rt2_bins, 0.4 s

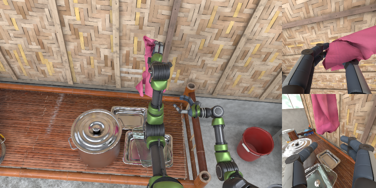R 733 90 515, 57 81 -9, 82 -58 0, 60, tips 0 -39 145, 12 38 147, -12 38 146. L 808 278 903, 99 -3 10, 10 26 -96, 0, tips 0 7 145, 12 -5 147, -12 -4 147. Camera -176 384 1783, 60 -3 -80, 4 -100 7

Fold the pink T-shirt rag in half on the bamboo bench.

0 131 138 132 131 127 141 158 128 134 128 128 124 128 128 124 128 128 128 128 127 123 101 255 128 128 128 128 128 128 128 128 128
